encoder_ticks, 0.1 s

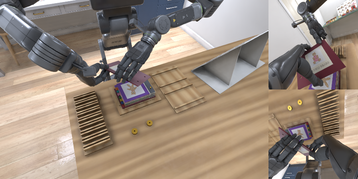R joints 87 40 -92 73 -59 90 -100, 459 -154 179, -62 71 -34, 22 -26 -94, 0, tips 17 39 124, 25 53 125, 7 53 126, -10 43 56, -22 42 51. L joints 71 30 -87 106 37 -32 48, 473 -74 144, 16 -39 -90, -61 68 -41, 96, tips 15 20 118, 21 -117 117, 4 -125 117, -13 -116 116, -28 -109 99. Torso joints 324. Base. Camera 870 -165 556, -59 18 -79, 30 96 0
3036,2505,999,2875,1373,3069,911,0,17,39,124,25,53,125,7,53,126,-10,43,56,-22,42,51,2851,2391,1062,3249,2470,1679,2591,96,15,20,118,21,-117,117,4,-125,117,-13,-116,116,-28,-109,99,324,0,0,2048

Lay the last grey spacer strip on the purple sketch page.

3037,2506,1000,2873,1374,3071,909,1,17,38,124,26,54,125,8,53,126,-11,44,55,-21,41,52,2851,2391,1062,3249,2470,1679,2591,96,14,8,122,20,-109,120,4,-125,117,-13,-114,116,-28,-109,99,324,0,0,2048
